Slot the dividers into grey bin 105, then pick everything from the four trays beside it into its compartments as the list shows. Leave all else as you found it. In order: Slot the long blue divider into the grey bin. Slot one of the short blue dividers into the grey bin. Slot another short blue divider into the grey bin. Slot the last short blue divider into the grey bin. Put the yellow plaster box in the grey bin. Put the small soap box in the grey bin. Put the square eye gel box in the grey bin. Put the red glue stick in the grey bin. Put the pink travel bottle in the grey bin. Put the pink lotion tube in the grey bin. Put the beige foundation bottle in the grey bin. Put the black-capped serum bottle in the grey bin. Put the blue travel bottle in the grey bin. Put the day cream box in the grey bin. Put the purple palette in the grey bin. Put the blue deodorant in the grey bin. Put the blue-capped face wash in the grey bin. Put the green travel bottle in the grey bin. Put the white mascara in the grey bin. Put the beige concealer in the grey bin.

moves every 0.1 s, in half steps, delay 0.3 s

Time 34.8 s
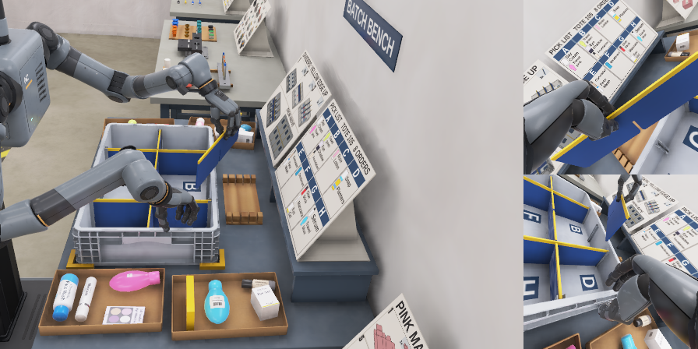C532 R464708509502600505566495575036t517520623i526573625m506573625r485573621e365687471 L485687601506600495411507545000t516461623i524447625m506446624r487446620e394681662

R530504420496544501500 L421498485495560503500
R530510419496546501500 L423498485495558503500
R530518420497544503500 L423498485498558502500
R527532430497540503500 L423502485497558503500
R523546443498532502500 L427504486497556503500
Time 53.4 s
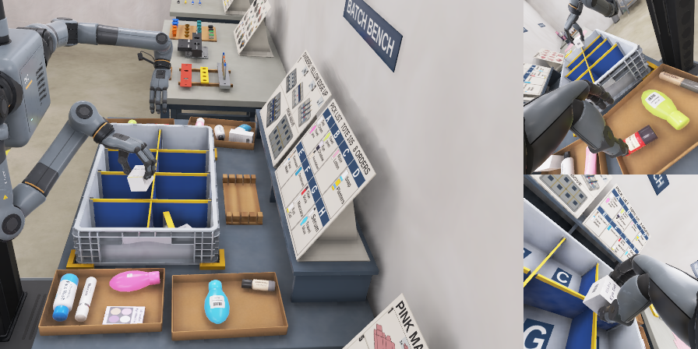C532 R429702564530593478593467487041t516517624i526574625m506575625r485575621e351711511 L419719707499600500496500600077t517500624i528407625m506406625r483407621e341653705

R495506503 L500512498
hold
hold
hold
hold
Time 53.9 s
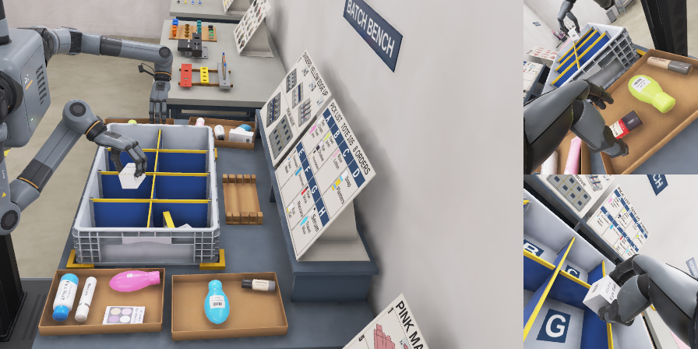C532 R425705568530593477593466485041t516517624i526574625m506575624r485575621e349711514 L418728709499600501496499600077t517500624i528407625m506406625r483407621e342658704

L498498500
hold
hold
hold
R500528500 L500518498t500496500i500504500m500505500r501506500
R500558500 L500536498t500490500i499510500m500511500r501512500
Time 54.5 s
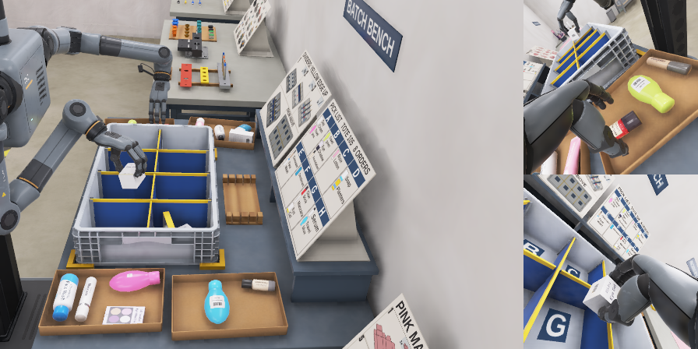C532 R425705568530593477593466485041t516517624i526574625m506575624r485575621e349711514 L418728709499600501496499600077t517500624i528407625m506406625r483407621e342658704

R500584500 L500542498t500490500i499510500m500512500
R500596500 L500538500t500499500i500500499m500501500r500503500
R498592498e484492468 L498532500t500489499i500505499m500503499r500502500
R498578498t503524495i499488498m500494499r500497499e493494476 L500524500t500498500i500504500m500502500
R500556500e497496485 L500512500t500498500
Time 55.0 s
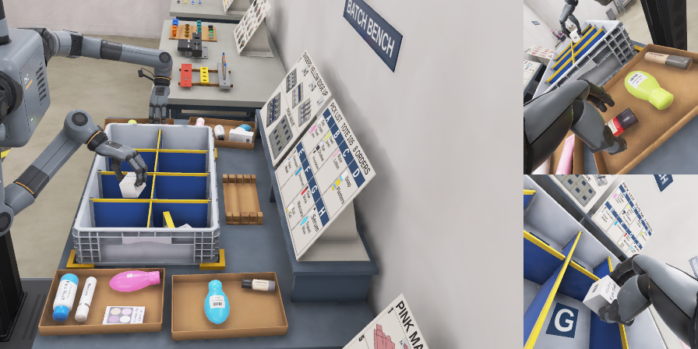C532 R425719568530593477593466485041t516517624i526574625m506575624r485575621e344710508 L418735709499600501496499600057t517491624i527416625m506417625r484418621e344662703

R500536500 L500504500t500492499i500506500m500504500
R500516500 Lt500501500i500499500m500501500
R498504500 Lt500502500i500498500
hold
hold
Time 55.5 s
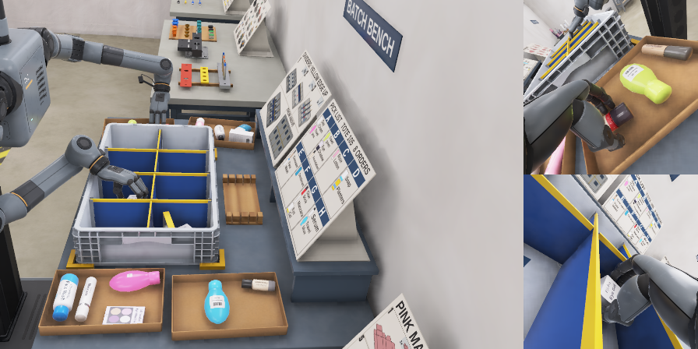C532 R425734568530593477593466485041t517517624i526575625m506575625r485575621e343709505 L418739709499600501496499600049t517485624i526421625m506419625r484419621e344664702

R500500500t502518497i500490498m500495499r500498500 Lt500497500i500503500m500503500r500503500
R500498500t500506500i500497500m500498500r500499500 Lt500491500i499509500m500509500r501508500
R500496500t500499500i500501500m500501500r500501500 Lt500488500i499512500m500512500r501512500
R500494500t500499500r500501500 Lt500489500i499511500m500511500r501512500
R500484500t500499500i500502500m500502500r500502500 Lt500494499i500504499m500502499r501507500
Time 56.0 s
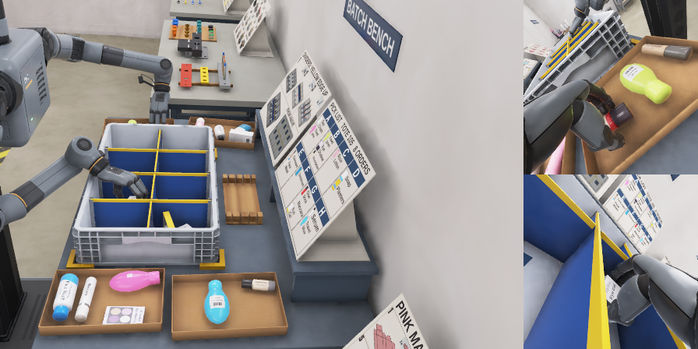C532 R425735568530593477593467485042t517516624i526575625m506575625r485576621e343709505 L418739709499600501496499600044t517484624i526423625m506423625r485422621e344664702

R500470500t500499500i500502500m500503500r500503500 L500496500t501485496i499508498m500503498r500504500
R500450500t500496500i501506500m500505500r499506500 L500478500t502474491i499513496m500506497r500503499
R500432498t500491500i501510500m500510500r499510500 L500450500t502474492i499514496m500507498r500504499
R501420496500502500500t500493500 L498418498t502474492i499516496m500509498r500505499
R503416488502504500500r500504500e520506523 L499396487t502475492
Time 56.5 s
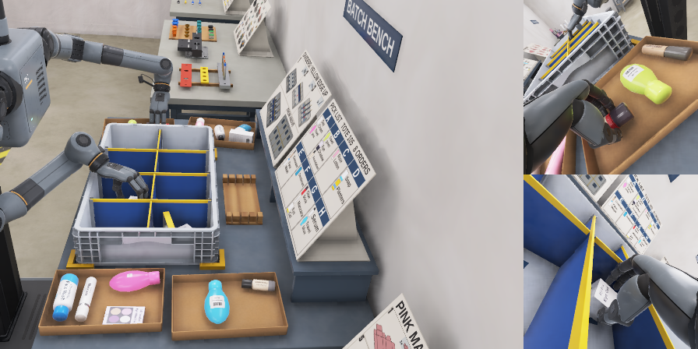C532 R425730568530593477593467485048t517514624i526578625m506579625r485579621e343709505 L418739709499600501496499600029t517476623i526430624m506430624r486432621e344664702

R507422469503512503500 L497388467496500501500t502476493i499515496m500508498e477438513
R511436449507520506500 L495398439492502500500t502478494i499513497m500507498e473438511
R515458432511526506500 L493428410488504499500t502480494i499512497m500506498
R518478418511530506500 L491458390485506501500t502481495i499511497m500505498r500504499
R519492412511534505500 L491480379485506501500t501483495i499510497
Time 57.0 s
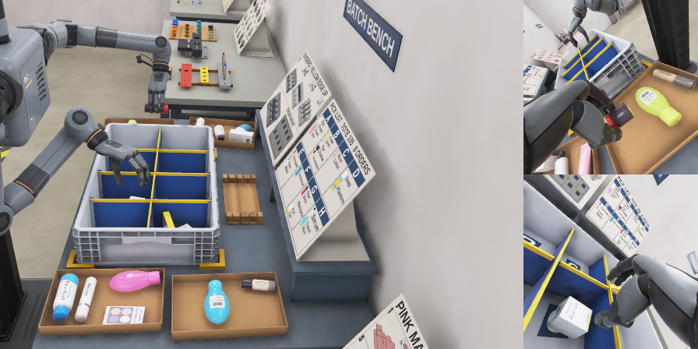C532 R426708562526594478592469476065t516506624i527587625m506588625r484587621e346711511 L418712702500600499496501600028t517475623i526431625m506431625r486433621e338649706

R519500412513534505500 L490494377485506501500t501484496r500503499e492506498
R519502412514534503500 L488500375485506501500i499509498e496506499
R518502410514534503500 L488500375488506499500t501482496i499510498
R518502410514536501500 L491500373490506500500t501481495
R518500410514536501500e503500507 L491500373492504498500
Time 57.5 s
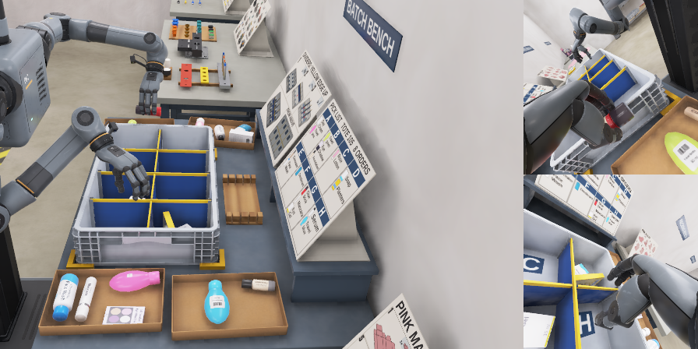C532 R430705539515598484582479447065t516506624i527587625m506588625r484587621e342711513 L415706670498599488502513599028t517476623i526431624m506432624r486433621e334647706

R520502410513536499500e509500504 L491500373496504499500
R520502410513536497500e513502507 L491500371498506500500
R517502412515536497500e516504512 L494500370500506498500
R517504412513536497500e520502511 L491500371502506498500
R517514414513536495500e517502508 L491498371507506497500
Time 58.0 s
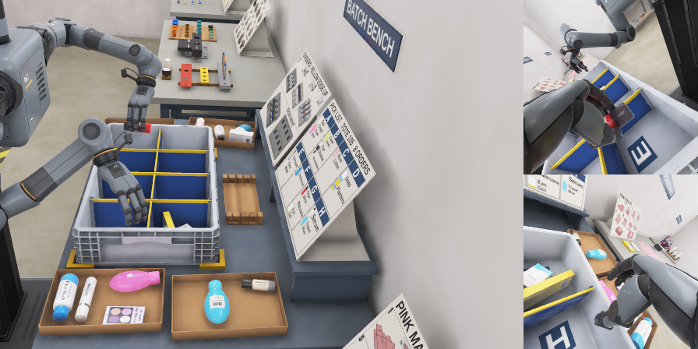C532 R435706518511599493563487423065t516506624i527587625m506588625r484587621e343711514 L412707640497599484506517598028t517476623i526431625m506432624r486433621e338651706

R516526417511534494500e511500498 L492498369509506498500
R514542427510530494500e498496471 L490498367511504498500
R511558439507524495500e482492443 L490500367511504496500
R507568457505518497500e473488437 L490500369511506496500t501482495m500504499
R504566472503510497500e470490459 L490502377511506496500
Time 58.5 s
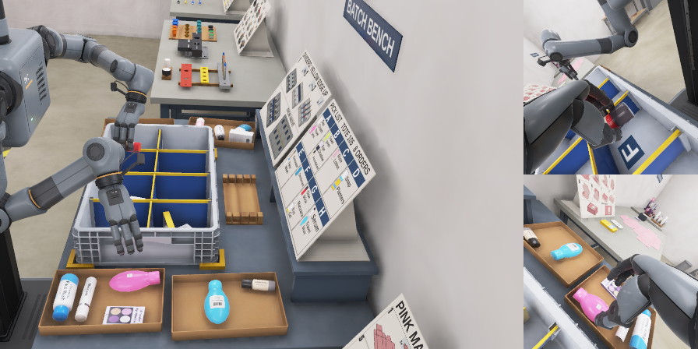C532 R439710495514599503535498406065t516506624i527587625m506588625r484587621e347712517 L410707606497599490512510599028t517476623i526431625m506431624r486433621e356663701

R501554488502504498500e477494485 L492512404509504496500
R500540498 L494520435507504497500
R500520502 L497514467
R500506502
L500500500498500498500
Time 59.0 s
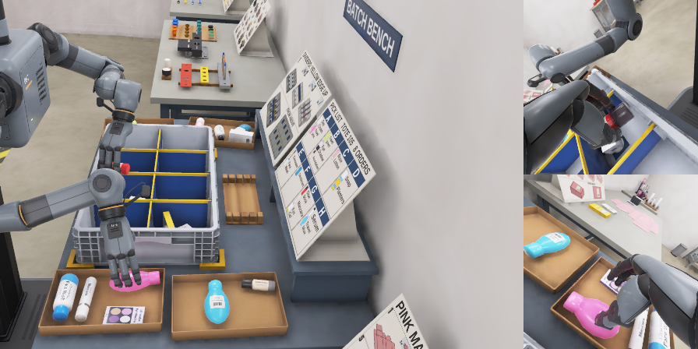C532 R441727487517598505524501403065t516506624i527587625m506588625r484587621e341709506 L407709575498600501517499599028t517476623i526431625m506431624r486433621e384677680

R500498500
hold
hold
hold
L502500500
hold
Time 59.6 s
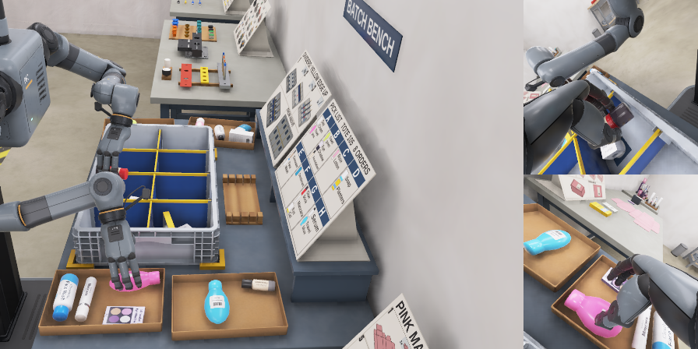C532 R441728487517598505524501403065t516506624i527587625m506588625r484587621e340709506 L407710574499600501517499599028t517476623i526431625m506431624r486433621e384677679

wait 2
Rt500496500i500504500m500504500r500505500 L500526498
R498502502500502500500 L500556498
R490514508500504500500 L500584500
R484526515500506500500 L500596500
R489532514500506500500 L498592500
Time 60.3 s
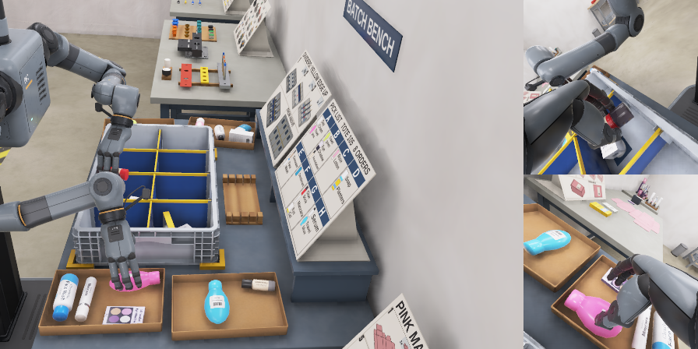C532 R441728487517598505524501403067t516505624i527589625m506589625r484588621e340709506 L408712574499600501517499599028t517476623i526431625m506431624r486433621e384678678

R495532503 L498578500
R500520490 L500556500
R505506479 L500536500
R506500475 L498516500
R507496479
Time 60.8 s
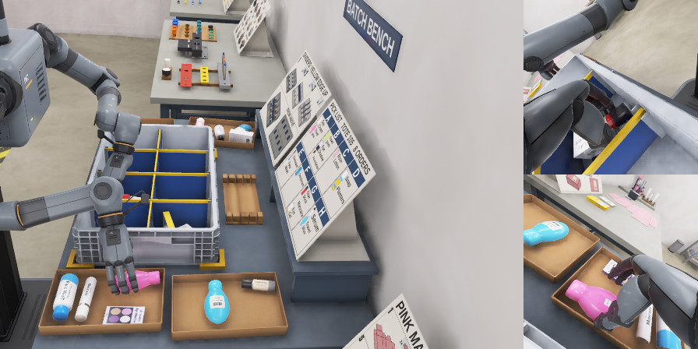C532 R438735489517598504520501402073t516502624i528591625m506591625r483592621e337710508 L407737574499600501517499599028t517476623i526431625m506431624r486433621e377686677

R505482489
R504470501e508500492
R503468515
R504472521
R503482515
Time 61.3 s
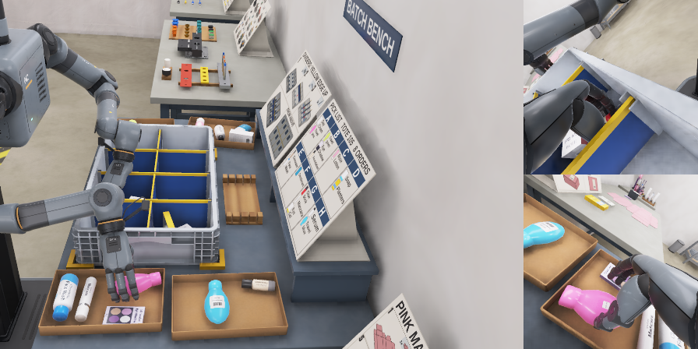C532 R440733484517598504520501402073t516502624i528591625m506591625r483592621e339709507 L407740574499600501517499599028t517476623i526431625m506431624r486433621e377686676

hold
hold
hold
R496502499496490507500i500502500r500499500
R494504499494480517500t501504500i500499500m500499499
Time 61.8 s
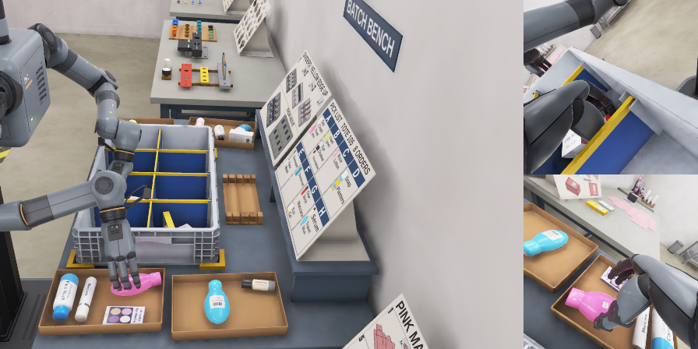C532 R440728487517598504520501402073t516502624i528591625m506591625r483592621e341710507 L407740574499600501517499599028t517476623i526431625m506431624r486433621e377686676

R490516498493476523500t501500500i500500499m500499500
R490530498493478521500t500502500i500499500m500499500
R494538499495486513500t500499500
R498540500i500499500
R500536500
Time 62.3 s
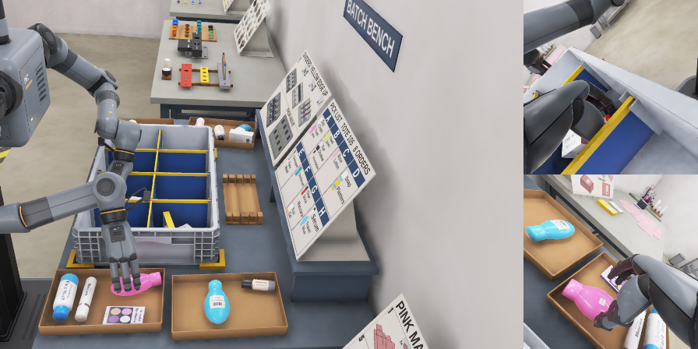C532 R438730487504600501533500406071t517503624i528591625m506591625r483591621e342709504 L407740574499600501517499599028t517476623i526431625m506431624r486433621e377686676

R500526502
R500514502
hold
hold
hold
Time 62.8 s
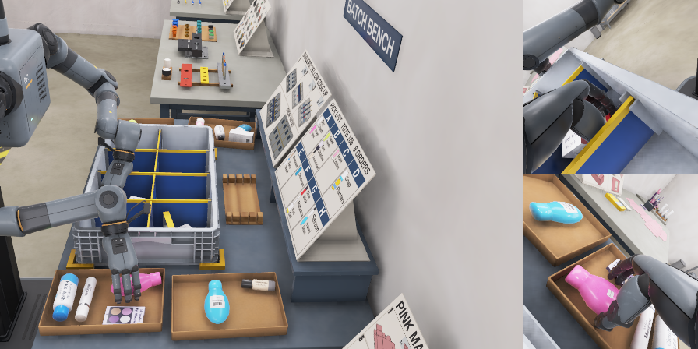C532 R438739487500600500537500407070t517503624i528590625m506590625r483591621e339708503 L407740574499600501517499599028t517476623i526431625m506431624r486433621e377686676

Rt500504500i500495500m500494500r500495500 Lt500491499i500505499m500502500r500502499
Rt500509500i499489500m500489500r501489500 L500498500t499500500i500501500m500501500r500501500
Rt500510500i499489500m500490500r501489500 L500496500t500501500i500499500m500499500r500499500
Rt500508500i500495500m500495500r500495500 L500492500t500501500i500498500m500498500r500498500
Rt500498500i500500499m500499500r500495500 L500472500t500501500i500497500m500497500r500497500e502498500
R500496500t500509499i500495499m500497499r500495500 L500448500t500502500i500497500m500497500r500497500
R500476500t501521497i499488498m500493498e506498491 L500414500t500507500i501493500m500492500r499490500
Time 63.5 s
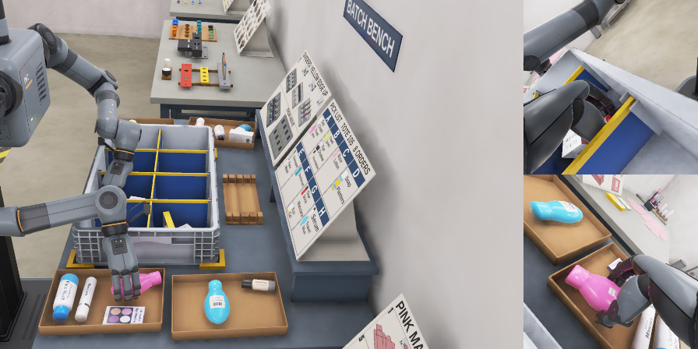C532 R438739487500600500537500407054t517510624i527581625m506581625r484581621e339708503 L407739574499600501517499599031t517478624i526430625m506431625r486432621e377686676

R500448500t502528495i499485498m500492498e513498488 L503390507500498500500
R501414504500498500500t502523497i499487499e526500491 L512388531502490500500
R501390513500496500500t502521497i499486499m500490499r500497500e541502492 L520404558502480500500
R502386539500488500500t502517498i499488499e550502495 L532440589502470500500
R503398570500478502500t502515498i499490499m500492499e555500500 L541474611502462502500
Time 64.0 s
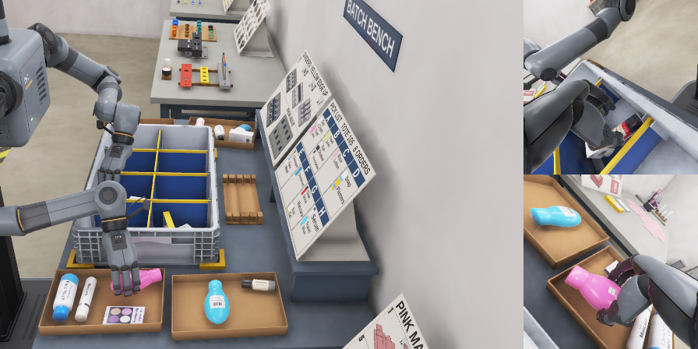C532 R438734487501600500537500407050t516513624i527579624m506581624r485576621e340708502 L408722574500600501516499599044t517484624i526423625m506423625r485422621e380682678

R505430599500470502500t502512499i499492499m500494499e548504516 L545494622502458502500
R507460620500464500500t501511499i499493499e536506530 L545500622502458500500
R508484631502460500500t501509499i500494499m500495499r500499500e528506531 L545502620504460501500
R508496633502458502500t501509499 L545500620504460501500
R508500631502458502500t501508499i500495499m500496499 L545502620504458501500
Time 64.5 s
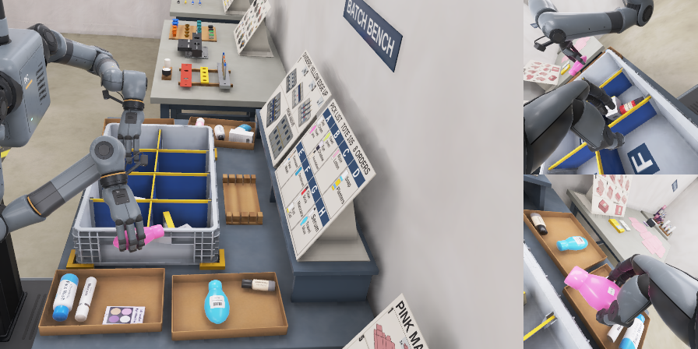C532 R439707504501600500553500415051t517512624i526579625m506580625r485573621e354709504 L418708601499600502484498599047t517485624i526421625m506421625r485421621e363666698

R508500633502458500500t501509500i500495500 L544502620504458501500
R508502633502458500500t501510500 L545500620502460500500
R508502633502458500500t500511500e540498533 L545500620502460500500
R510500633502458500500e544496534 L545500620503460503500
R510500635502458500500i500494499e544494542 L545500620503460503500
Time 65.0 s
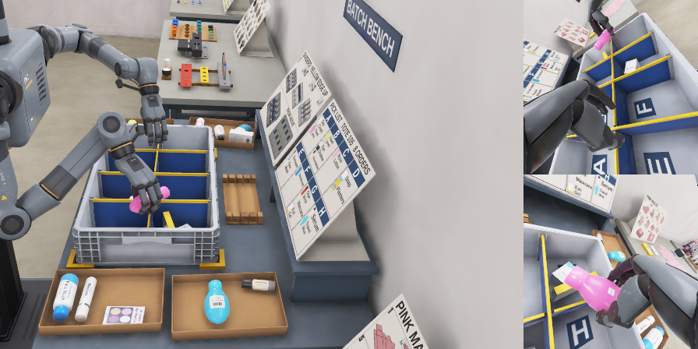C532 R441706539500600500581500441052t517510624i526578625m506579625r485572621e362710512 L430708634497600504448495585047t517485624i526421625m506421625r485421621e347651705

R510500633502458500500t501511499e543492546 L545500620502458500500
R510502635502458500500e543488548 L544500620502458500500
R508500635502458498500 L544502620502460500500
R510500633502458498500 L546500618504460501500
R510500633502458500500e551476550 L546500618502460502500
